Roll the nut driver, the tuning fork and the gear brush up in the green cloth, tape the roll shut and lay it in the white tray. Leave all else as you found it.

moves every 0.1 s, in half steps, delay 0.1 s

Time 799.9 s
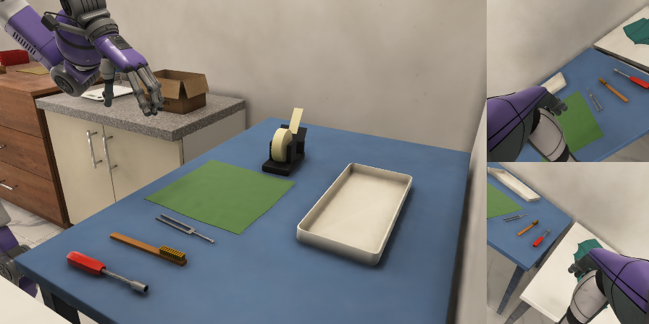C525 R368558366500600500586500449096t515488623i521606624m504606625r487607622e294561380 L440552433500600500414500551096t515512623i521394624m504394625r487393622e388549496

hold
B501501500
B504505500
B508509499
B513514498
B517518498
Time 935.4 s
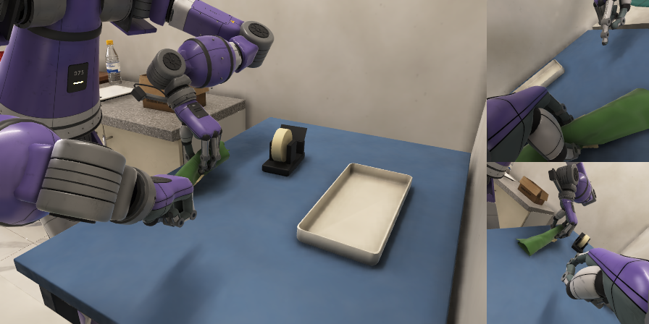C525 R472583365513597522535475590000t533578594i529610621m505540564r490538559e394541360 L475587434500600500421500561017t515476625i524445626m507445625r490456556e504532507

Li498507498m499507498
Lt500486497
Lm500508498
Lt500485497i499508497m500508497
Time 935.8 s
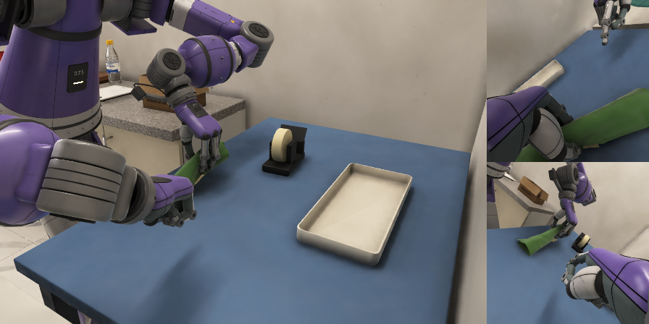C525 R472583365513597522535475590000t533578594i529610621m505540564r490538559e394541360 L475586434500600500421500561017t515476625i524445626m506445626r490456556e504532507

L500500500
hold
hold
hold
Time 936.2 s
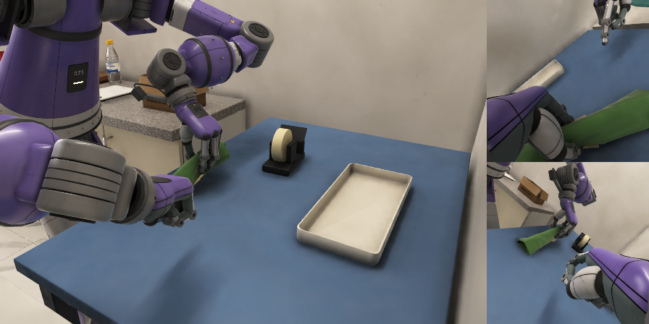C525 R472583365513597522535475590000t533578594i529610621m505540564r490538559e394541360 L475587434500600500421500561016t515477625i524446626m507445626r490456556e504532507

hold
hold
R504510520502498499500
R507520542506494500500
R509528562508492499500
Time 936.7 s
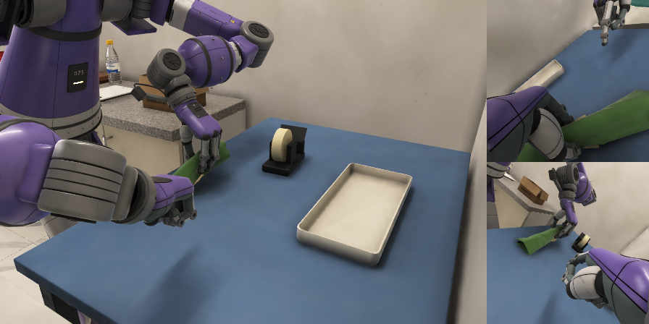C525 R472583367513597522535474590000t533578594i529610621m505540564r490538559e394541360 L475586434500600500421500561016t515477625i524446626m507445626r490456556e504532507

R513534574510492499500
R512538578513490500500
R514536577513490500500
R512536578510490499500
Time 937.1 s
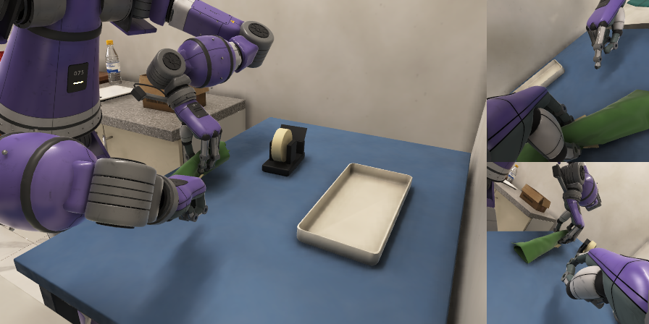C525 R475590382511595531529467590000t533578594i529610621m505540564r490538559e397548365 L475587434500600500421500561016t515477625i524446626m507445626r490456556e504532507

R511534574510492499500
R507530567508494499500
R503522556506496498500
R499514551e497514511
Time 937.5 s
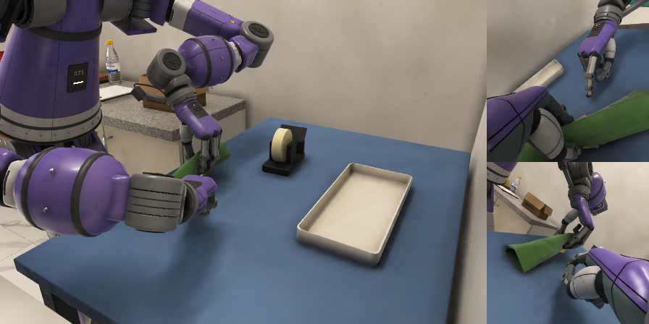C525 R477598400509592538523460589000t533578594i529610621m505540564r490538559e400555373 L475587434500600500421500561016t515477625i524446626m507445626r490456556e504532507

R498508540e493508504
R493502532
R490496520
R489490512
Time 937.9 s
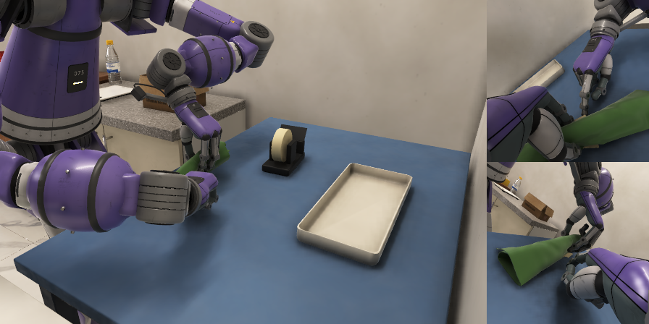C525 R477600407510591539522460589000t533578594i529610621m505540564r490538559e399556373 L475587434500600500421500561016t515477625i524446626m507445626r490456556e504532507

R490488509
R492486507
R493486504
R493484504
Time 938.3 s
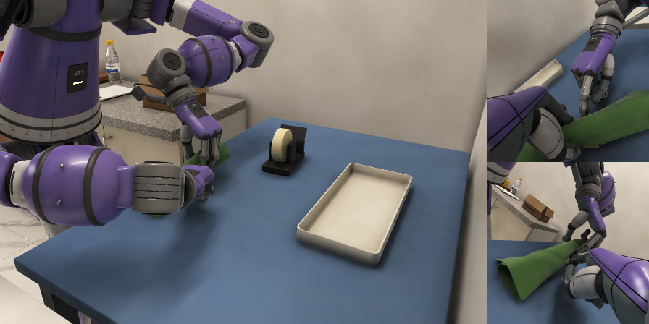C525 R475597409510592539522460589000t533578594i529610621m505540564r490538559e396556373 L475587434500600500421500561016t515477625i524446626m507445626r490456556e504532507

R492486502
R501490496501500502500
R509494489
R514494485
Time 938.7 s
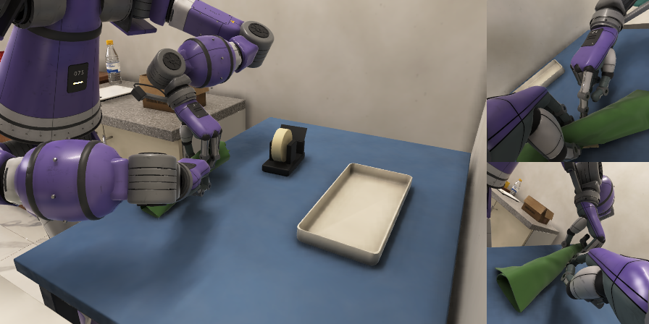C525 R474594410510592539522460589000t533578594i529610621m505540564r490538559e395556372 L475586434500600500421500561016t515477625i524446626m507445626r490456556e504532507

R512494486
R508496491
hold
hold
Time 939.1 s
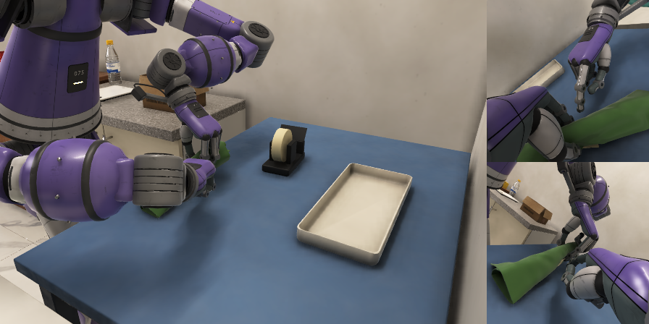C525 R476593407509591539522459589000t533578594i529610621m505540564r490538559e398555372 L475587434500600500421500561016t515477625i524446626m507445626r490456556e504532507

hold
R491492492498506501500 L500500500501500502500
R482484485498514501500 L500500500501500504500
R473478475498524501500 L502500499504500505500
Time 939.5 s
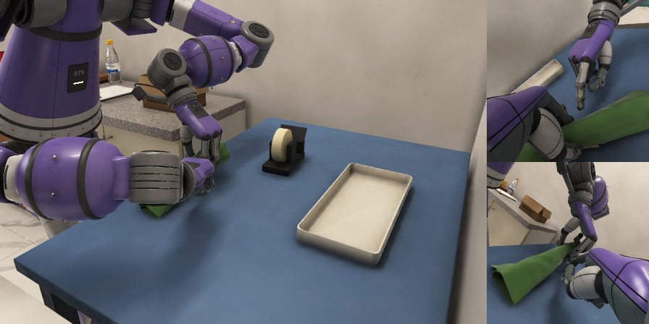C525 R475592406510592538525460588000t533578594i529610621m505540564r490538559e396555371 L475587434499600501421499561016t515477625i524446626m507445626r490456556e504532507

R466472473496532501500 L501498497504502505500
R460474479496534501500 L501498497504500507500
R456478489498536501500 L502500499507500510500
R454486502500536500500 L502502499510500512500
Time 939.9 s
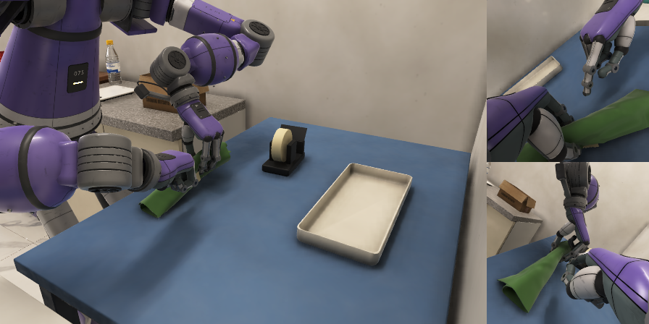C525 R468587401518593533545463581000t533578594i529610621m505540564r490538559e381552367 L476587434495600504421493561016t515477625i524446626m507445626r490456556e505531507

R451490511500536500500 L503502497510500512500
R449496518500536500500e408464494 L503502497511500513500
R448498523500536500500 L503500497511500513500
R449500525500536500500 L503500497511500515500
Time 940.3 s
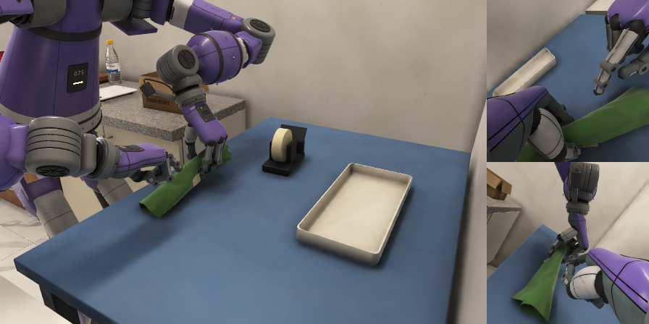C525 R458585403526593526566463566000t533578594i529610621m505540564r490538559e361547365 L476587434485598512422481560016t515477625i524445626m507445626r490456556e505529506

R452500526499534498500 L502502499511500515500
R455502529499534498500 L504502499511500513500e504488494
R461504536501534497500 L502502499508500512500
R467510542503534497500 L502500499508500512500
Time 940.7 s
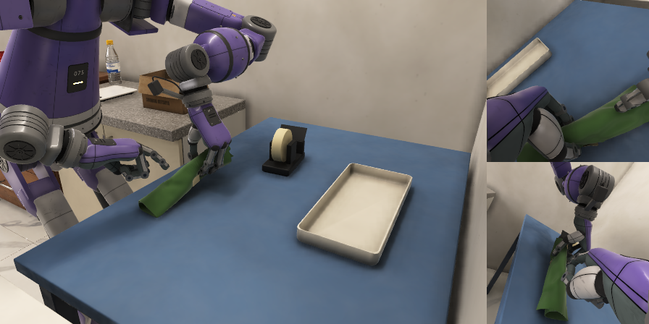C525 R447585410533593517582463544000t533578594i529610621m505540564r490538559e342538368 L476588434474594520425467558016t515477625i524445626m507445626r490456556e506527505

R475518546503534495500 L502500499507500510500
R482526548503536495500 L501500497507500508500
R486530549504534492500 L501500497504500507500
R491532549500530494500 L500500500504500505500
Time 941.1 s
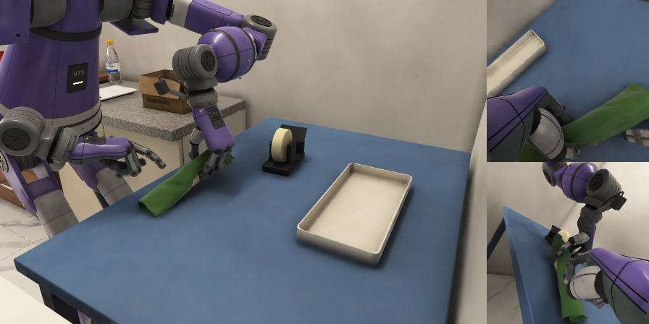C525 R443590420541591511588457521000t533578594i529610621m505540564r490538559e329552395 L476588434468591525428459556016t515477625i524445626m507445626r490456556e506527504

R496530547497528499500
R506526538498522501500 L500500500
R514524529499514503500
R517520522499506503500
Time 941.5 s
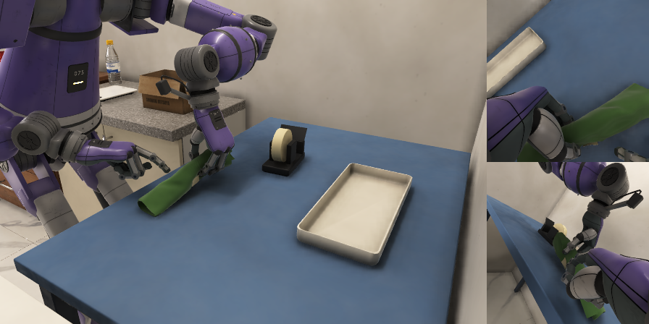C525 R444596428542590503590457507000t533578594i529610621m505540564r490538559e327558421 L476588434467591526428458555016t515477625i524445626m507445626r490456556e506527504

R520516517
R513510508500502500500
hold
hold
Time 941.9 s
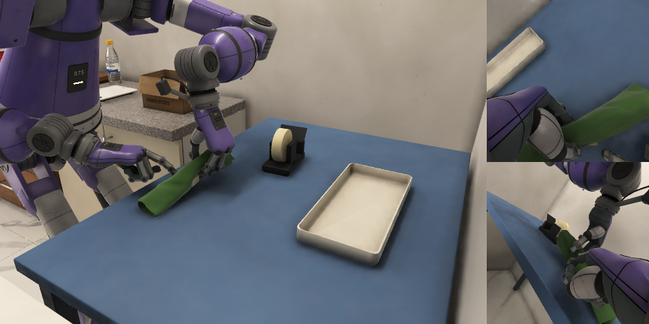C525 R446598430542591502591458505000t533578594i529610621m505540564r490538559e330561426 L476588434467591526428458555016t515477625i524445626m507445626r490456556e506527504

L500500500501500502500
R500500500
hold
hold
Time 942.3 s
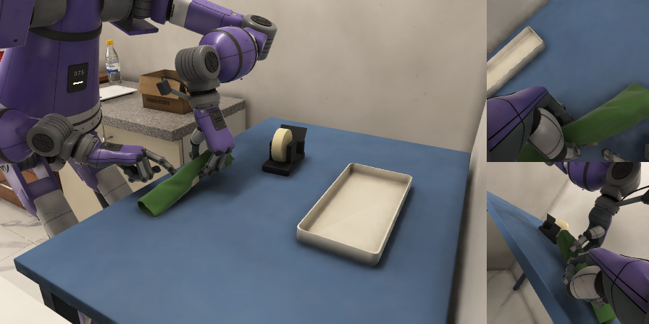C525 R446598430542591502591458505000t533578594i529610621m505540564r490538559e330561426 L476588434466590526428457555016t515477625i524445626m507445626r490456556e506527504

hold
R506504498499500498500
R512506498499500496500
R511502496
R511498494
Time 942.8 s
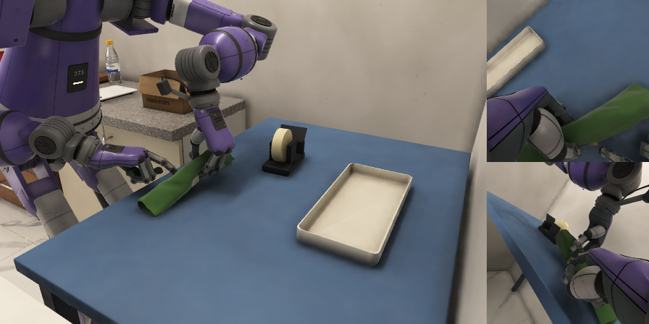C525 R448599430543590502590456505000t533578594i529610621m505540564r490538559e331562426 L476588434466590526428457555016t515477625i524445626m507445626r490456556e506527504

R511496494
R511494494
R509492495
R508492493
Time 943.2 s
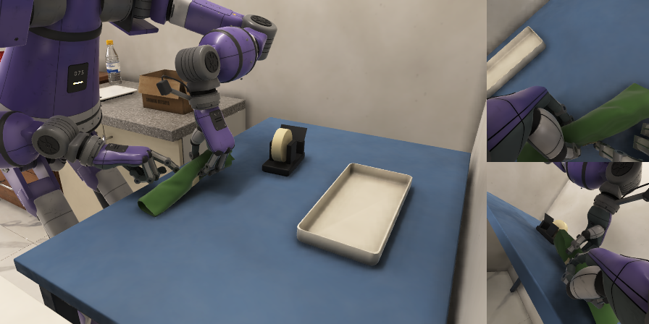C525 R450597429543590502590456505000t533578594i529609621m505540564r490538559e334564424 L476588434466590526428457555016t515477625i524445626m507445626r490456556e506527504

R508494493
R507494496
R507496502i499501500
R508498506i499502500
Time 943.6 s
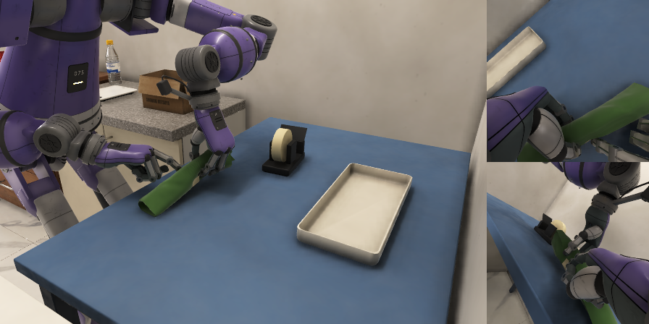C525 R452596428543590502590457505000t533578594i530608622m505540564r490538559e335565424 L476588434466591526428457555016t516476625i525445626m507445626r490456556e506527504

R511498507
R509498508i499503499
R506498504
Ri499504498
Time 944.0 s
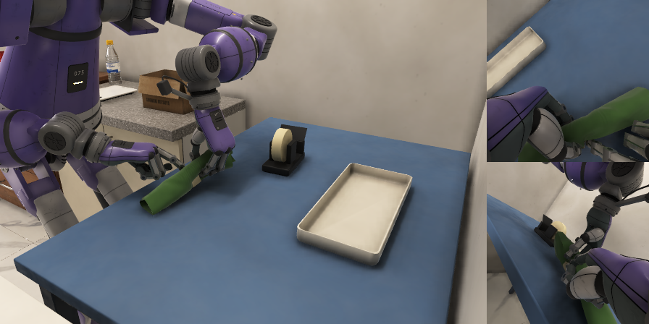C525 R453596429544590502590456505000t533578594i529608622m505540564r490538559e337566425 L476588434466591526428458555016t516476625i525444626m507445626r490456556e506527504

R497500503
R487502506
R479506507i500504498
R477508505i501501500
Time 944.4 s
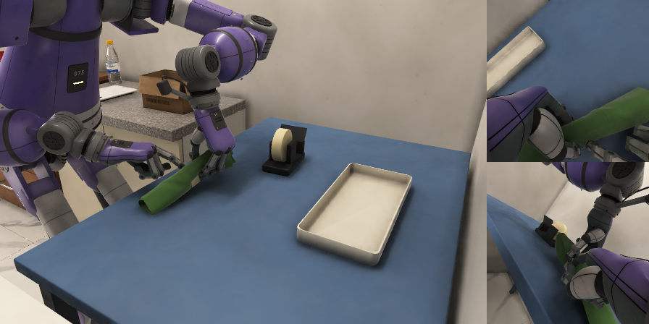C525 R452596430544590502590456505000t533578594i528611621m505540564r490538559e336565426 L476588434466590526428457555016t516476625i525444626m507445626r490456556e506527504

R484506503i501499501
hold
Ri500498501
Ri500499500
R497500499
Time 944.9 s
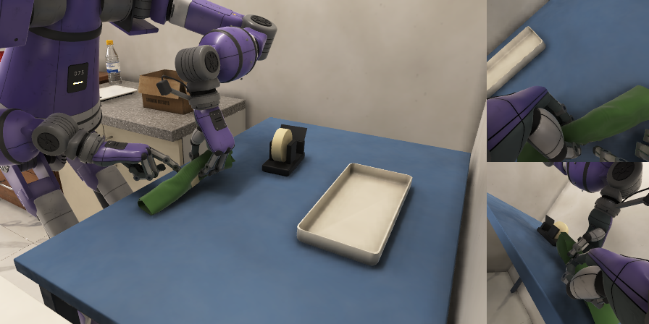C525 R449597431544590502590456505000t533578594i529610622m505540564r490538559e332563426 L476588434466590526428457555016t516476625i525444626m507445626r490456556e506527504

R485494492501496504500
R469486481502492506500 L500500500499500498500
R456482468503488501500 L500502500496500495500
R453478458507484496500 L496502501493500490500
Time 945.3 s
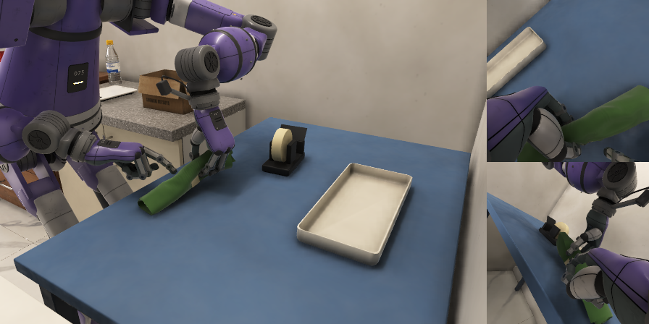C525 R445595428541591504591458508000t533578594i529610621m505540564r490538559e330561421 L476588434467591526428458555016t516476625i525444626m507445626r490456556e506527504

R457472444510478497500 L495504504486500483500
R464468434511474501500 L495508504483500478500
R471464428505474509500e524368326 L495510504482500476500
R471464423499478517500e539354351 L493510504481500474500m499509496
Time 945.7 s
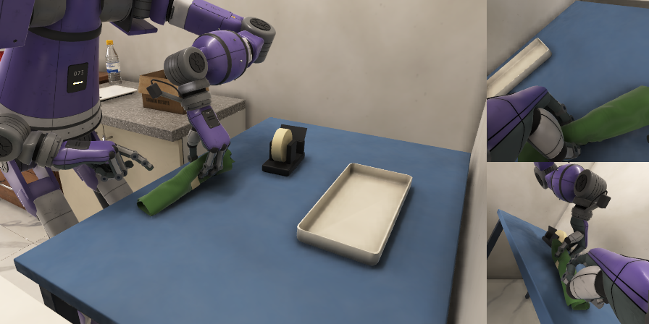C525 R435589416540590517588457521000t533578594i529610621m505540564r490538559e325542389 L475589434480597516423474559016t515476625i525445626m507445627r490456556e506529506

R479472433491484518500e539376399 L495510504483500478500
R487478441484488516500e534404437 L495512504486500483500
R492484448483488514500e524430463 L497510503489500487500
R495490451488486510500e524444471 L496510501493500490500i498508498
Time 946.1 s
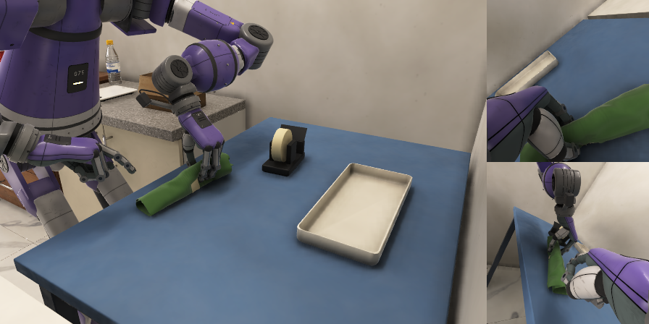C525 R431583402527595514589469534000t533578594i529610621m505540564r490538559e333516365 L475592434494600504421493561016t514476625i525445626m507445627r490456556e504533508

R501496451493484504500e517466482 L498510501496500493500
R506496452494484502500e508490493 L500508500496500495500m499509496
R509496449496478501500e512498492 L500506500497500497500t501492498i499499499m500500498r500501502
R511498442500472500500 Lt501506500i500482501m500482500r500503506
